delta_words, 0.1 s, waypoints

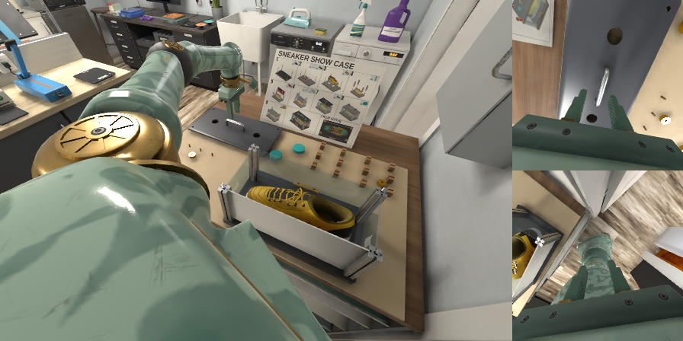R 242 225 -66, 0 100 -1, 39 0 -92, 38. L -90 455 701, 0 100 1, -45 1 -89, 40. Base. Head 57 49. Camera 1411, 0 76 65, 100 0 0

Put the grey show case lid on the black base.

R right 1 down 1 tipaway 0 L down 6 near 2 tipaway 0 B500500500 E499500
